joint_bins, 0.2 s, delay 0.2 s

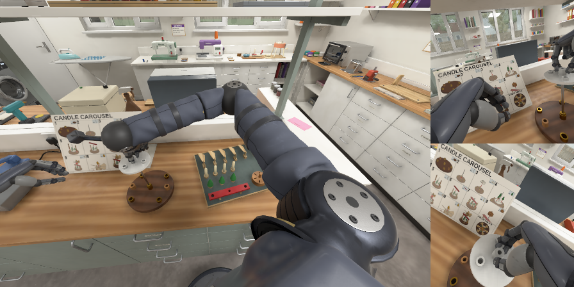R joints 95 27 -98 104 53 -86 116, 585 -65 231, 14 19 -97, 86 -51 3, 13, tips 15 33 125, 24 62 126, 6 59 125, -10 43 56, -22 42 51. L joints 64 32 -53 52 122 -61 -42, 685 152 212, -9 -62 -78, -69 60 -40, 5, tips 15 -37 125, 21 -57 126, 4 -57 126, -12 -57 122, -28 -60 109. Torso joints 782. Base. Head -41 43. Camera 112 -55 638, 55 -48 -68, -66 -75 0

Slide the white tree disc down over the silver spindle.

125 128 126 128 124 129 130 1 128 128 128 128 128 128 128 128 128 128 128 128 128 128 128 128 128 128 128 128 128 128 14 128 128 128 128 128 128 128 128 128 128 128 128 128 128 128 128 128 128 128 128 128
